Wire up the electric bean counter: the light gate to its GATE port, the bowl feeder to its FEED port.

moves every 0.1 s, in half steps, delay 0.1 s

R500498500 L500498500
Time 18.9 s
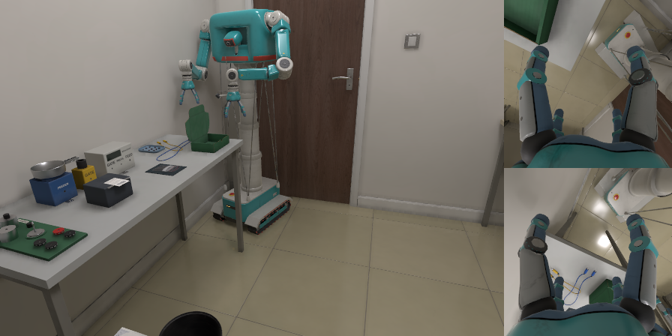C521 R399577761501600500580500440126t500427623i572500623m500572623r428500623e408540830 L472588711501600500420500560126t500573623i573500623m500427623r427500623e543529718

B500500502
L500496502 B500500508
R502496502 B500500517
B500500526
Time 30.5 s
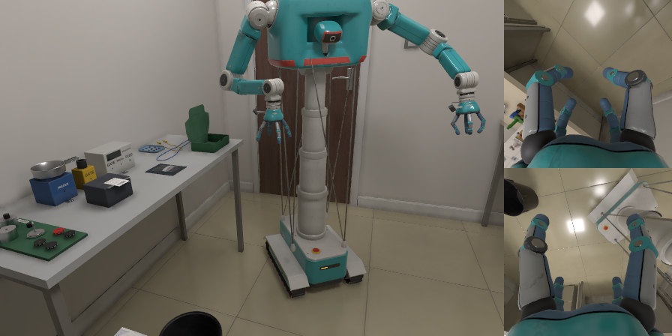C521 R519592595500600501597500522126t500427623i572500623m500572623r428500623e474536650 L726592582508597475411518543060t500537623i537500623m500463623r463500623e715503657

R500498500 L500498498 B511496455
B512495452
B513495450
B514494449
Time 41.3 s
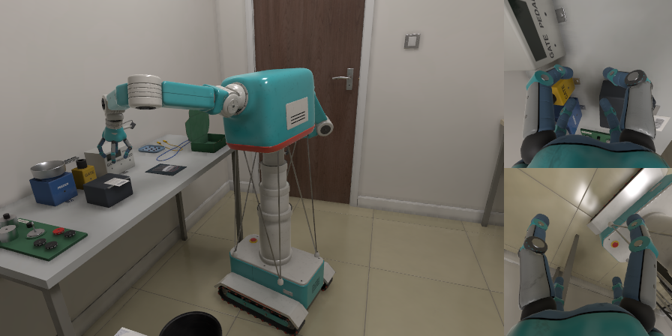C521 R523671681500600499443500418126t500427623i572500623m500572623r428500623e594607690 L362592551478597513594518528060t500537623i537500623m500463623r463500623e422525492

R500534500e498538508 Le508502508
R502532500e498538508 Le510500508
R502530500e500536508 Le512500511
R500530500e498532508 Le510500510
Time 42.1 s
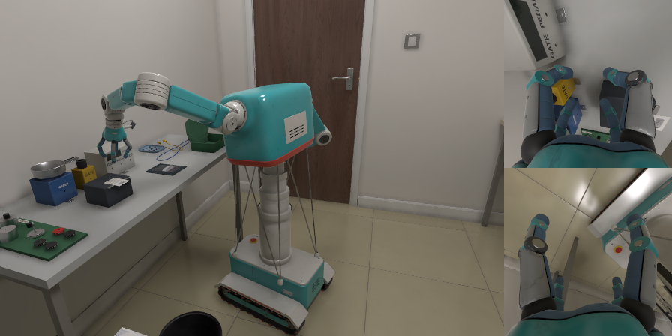C521 R523685682500600499443500418126t500427623i572500623m500572623r428500623e594620693 L362592551478597513594518528060t500537623i537500623m500463623r463500623e425525496

R500520498e497518505 Le507504506
R500518498e499516506 Le507504506
R500516500e499514506 L502500500e505504505
R500512500e499512506 Le505504505
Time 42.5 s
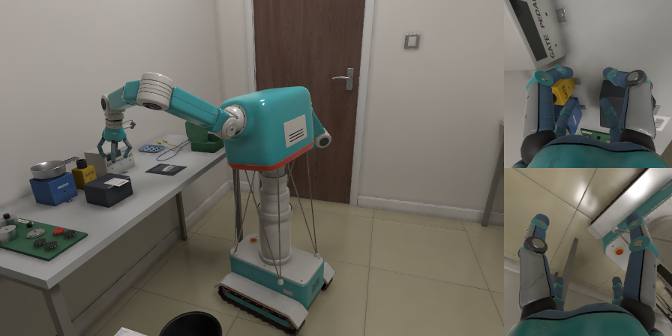C521 R523689681500600499443500418126t500427623i572500623m500572623r428500623e593624695 L362592551478597513594518528060t500537623i537500623m500463623r463500623e427526497

R500510500e499510506
R500508500e498508508
R500506500e498504508
R500504500e499502506
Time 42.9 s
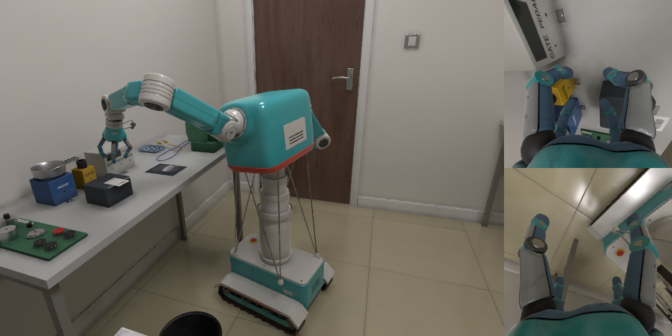C521 R523692682500600499443500418126t500427623i572500623m500572623r428500623e593626696 L362592551478597513594518528060t500537623i537500623m500463623r463500623e428526498

Re499500504
hold
hold
L486500487
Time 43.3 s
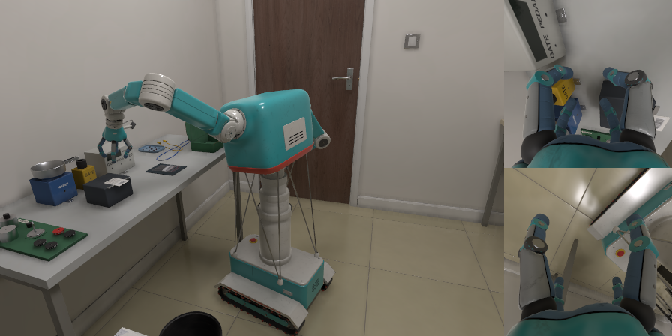C521 R523692682500600499443500418126t500427623i572500623m500572623r428500623e593626697 L362592551478597513594518528060t500537623i537500623m500463623r463500623e428526499

L473502474500498500500
L461504463500494500500
L452506455500490500500
L444508447500490502500
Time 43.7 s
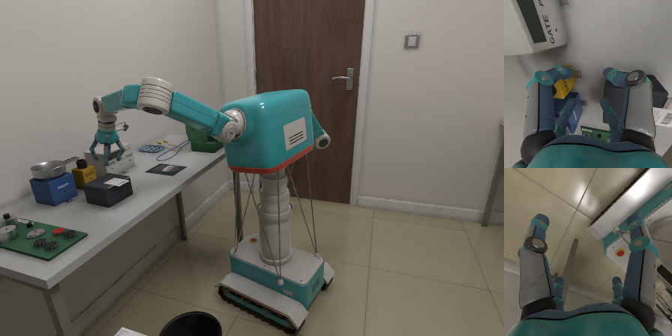C521 R523692682500600499443500418126t500427623i572500623m500572623r428500623e593626697 L355593545477597512593518531060t500537623i537500623m500463623r463500623e426529498

L441512442500492502500
L448520446500494500500
L463530453
L480538469
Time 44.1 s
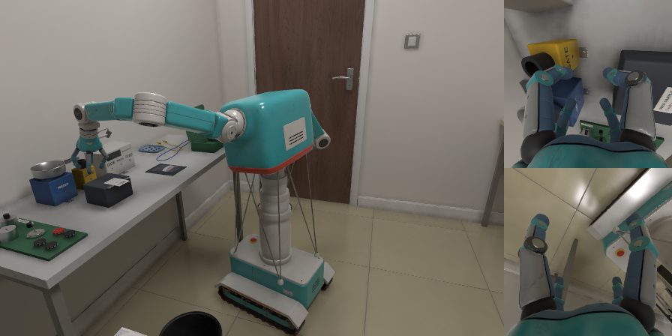C521 R523692682500600499443500418126t500427623i572500623m500572623r428500623e593626697 L343597533477597512592518536060t500537623i537500623m500463623r463500623e421538496

L492540482
L498534491
L501526496
L507512497
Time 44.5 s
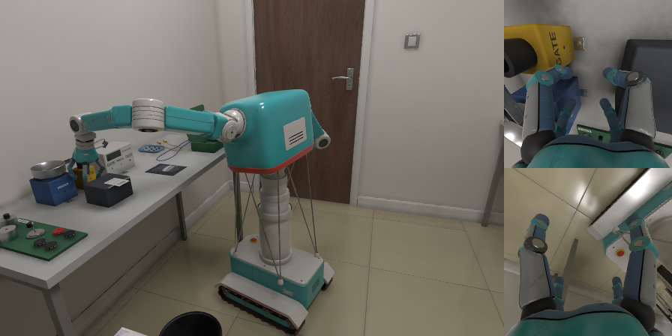C521 R523692682500600499443500418126t500427623i572500623m500572623r428500623e593626697 L341605530476597511592518536060t500537623i537500623m500463623r463500623e420543495

L511502496
L515500495
L518500494
L522500494r495500500
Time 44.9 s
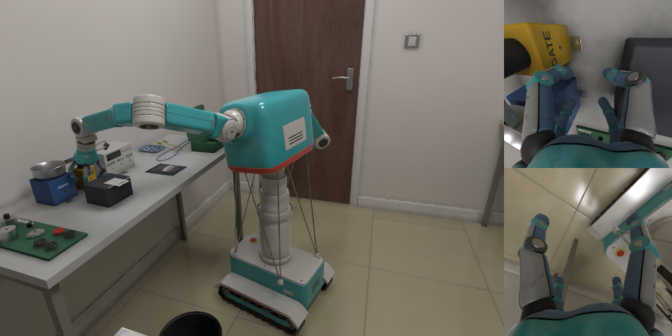C521 R523692682500600499443500418126t500427623i572500623m500572623r428500623e593626697 L342606529476596512592519535060t500537623i537500623m500463623r468500623e421540496

L522500493r493500500
L520502494498496498500r492500500
L515502495r490500500
Lt500502500r489500501
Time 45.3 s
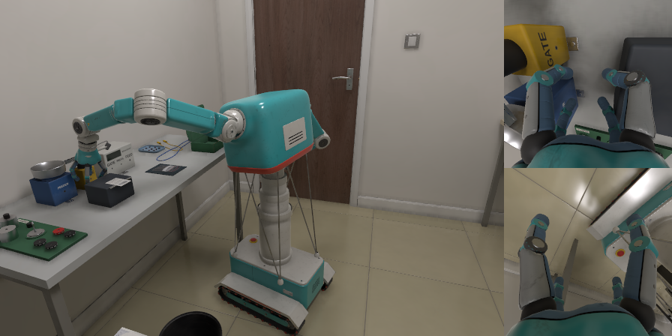C521 R523692682500600499443500418126t500427623i572500623m500572623r428500623e592626697 L344606529476596511592519535059t500535623i537500623m500463623r469500622e422537496

Lt500503500r488500501
Lr488500501
Lr488500501
Lt500504501r489500500
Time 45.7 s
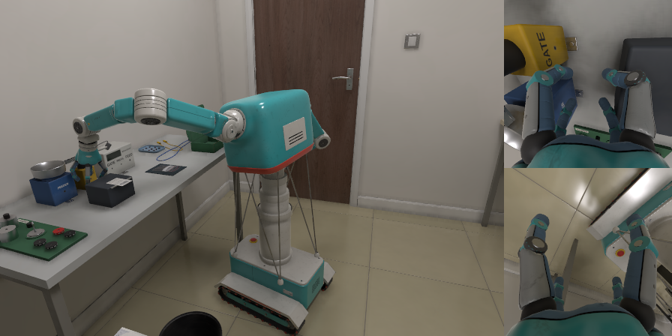C521 R523692682500600499443500418126t500427623i572500623m500572623r428500623e593626697 L344606528476596511592519535059t500535623i537500623m500463623r465500623e422536496

L513500495r489500500
L518500492500502500500
L527502489
L532502486498504498500
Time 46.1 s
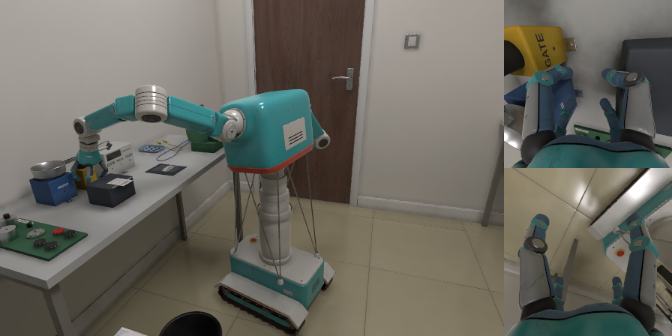C521 R523692682501600499443500418126t500427623i572500623m500572623r428500623e593626697 L345606528475596512592520534057t500534623i537500623m500463623r463500623e424533497

L534502485t500506501
L534504483498502498500t500508501r492500500
L528502486r493500500
Lt500509500r494500500
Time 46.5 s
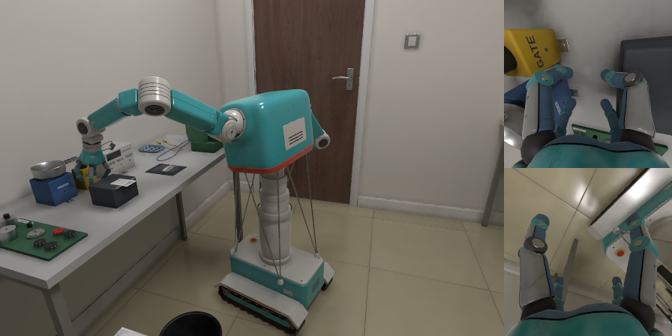C521 R523692682500600499443500418126t500427623i572500623m500572623r428500623e593626697 L349606527475596513593520532056t500533623i537500623m500463623r461500623e426529498

Lt500510500
L510504494t500510500r495500500
Lt500510500r496500500
Lr497500500
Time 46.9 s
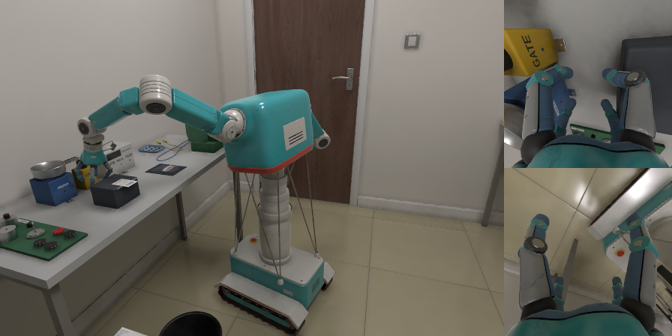C521 R523692682500600499443500418126t500427623i572500623m500572623r428500623e593626697 L350606526476596512593519533060t500536623i537500623m500463623r460500623e427528498

Lr498500500
hold
Lt500499500i495500499m500505499r503500499
Lt500491499i487500497m500513497r512500498
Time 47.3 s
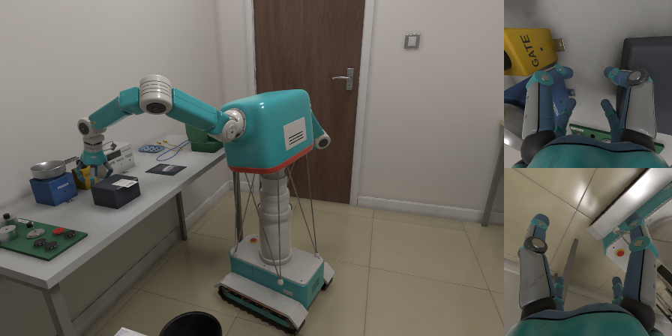C521 R523692682500600499443500418126t500427623i572500623m500572623r428500623e593626697 L350606526476596512593519533062t500539623i537500623m500463623r460500623e427528498

Lt500485497i480500494m500520494r521500495e504508493
Lt500485497r519500495e503516486
Lt500504501i508500502m500492502r496500501
Lt500511502i516500504m500484504r487500503e500512490
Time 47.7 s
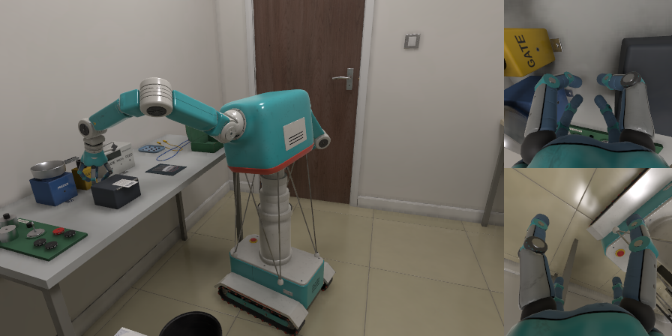C521 R523692681500600499443500418126t500427623i572500623m500572623r428500623e593627697 L351607525477596512593518532030t500525620i519500618m500481618r478500619e427530497

L498498502t500500503i504500504m500496504r498500504
L491498504t500498501i498500501m500502501r502500501
L489492506t500494501i496500501m500504501r504500501
L494476507t500495500i496500500m500504500r505500500
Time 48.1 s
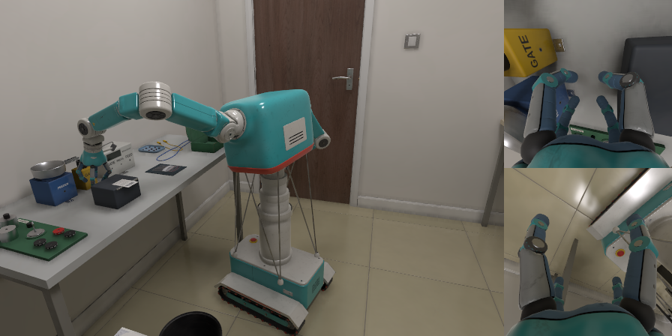C521 R523692682500600499443500418126t500427623i572500623m500572623r428500623e593626697 L349606526477597512593518532042t500528623i527500623m500473623r472500623e426533495

L502458511t500492498i490500497m500510497r511500497
L511444523t500498500i498500500m500502500r502500500
L521444543t500493498i490500497m500510497r510500497
L531454566500502500500t500501500i502500501m500497501r497500501
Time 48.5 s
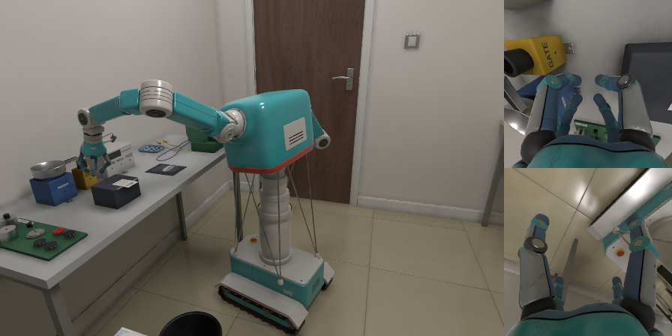C521 R523692682500600499443500418126t500427623i572500623m500572623r428500623e593626697 L351596532476596512593519532031t500523623i522500622m500478622r478500622e428530496

L537464584502506502500t500501501
L541478593503508505500
L542486597505510507500t500502501i503500501
L540488599506512510500
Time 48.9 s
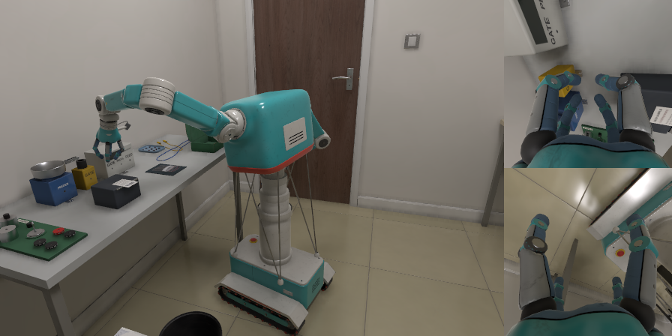C521 R523692682500600499443500418126t500427623i572500623m500572623r428500623e592626697 L359591549474596514594521528034t500524623i523500623m500476623r477500623e428529496

L538490600507512508500
L533490601507512508500
L527488602508512510500e423610516
L523486603508514510500e420602538
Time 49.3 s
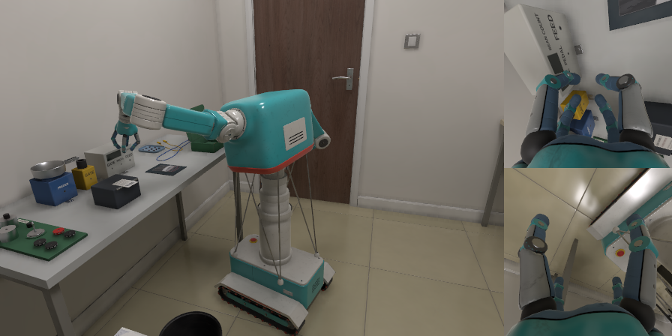C521 R523692681500600499443500418126t500427623i572500623m500572623r428500623e592626697 L367589571470593521594526521035t500524623i524500623m500476623r476500623e420540496

L522484605508514510500e421586561
L520486605508514510500e429568575
L516488604508516510500e440548577
L514488605508516510500e447538585
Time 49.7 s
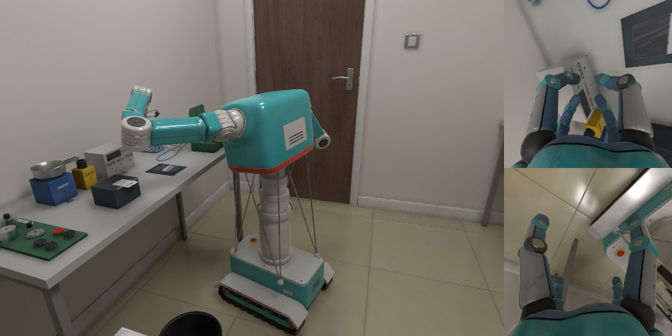C521 R523692682500600499443500418126t500427623i572500623m500572623r428500623e593626697 L371587594465589530594532512035t500524623i524500623m500476623r476500623e403560508

L510488605510514508500
L506492606510516508500
L502492605508516508500
L498494604508514508500
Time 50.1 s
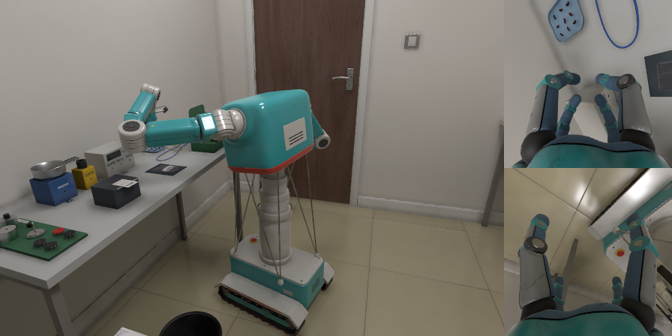C521 R523692682500600499443500418126t500427623i572500623m500572623r428500623e593627697 L373585618464584540592538504035t500524623i524500623m500476623r476500623e393567528

L494494603510514508500
L492498605510514508500
L492502605508512508500
L494506605509512506500
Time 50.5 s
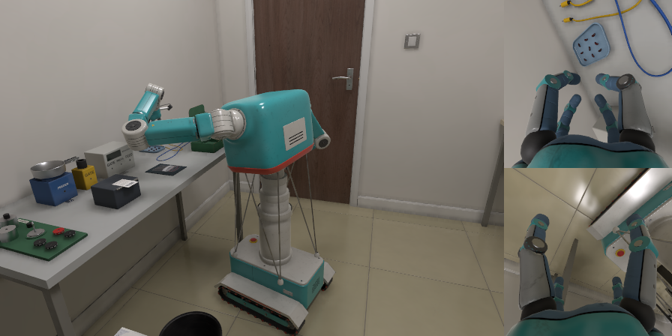C521 R523692682500600499443500418126t500427623i572500623m500572623r428500623e593627697 L371585644464579550590544496035t500524623i524500623m500476623r476500623e388572552

L496510603509510506500
L496514602507510506500
L498518602505508503500
L501520598
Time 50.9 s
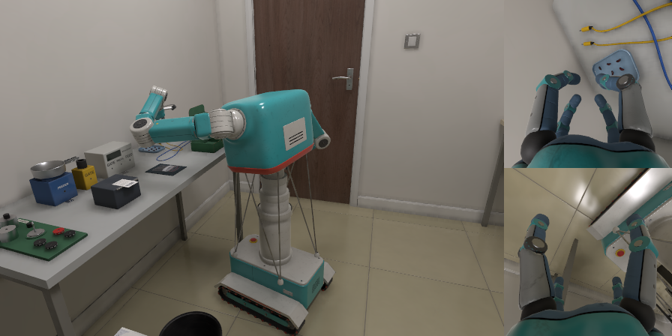C521 R523692682500600499443500418126t500427623i572500623m500572623r428500623e593627697 L370588668465575556588547492035t500524623i524500623m500476623r476500623e391574570

L503522589
L503520579502500502500e522496566
L504518568
L504516556
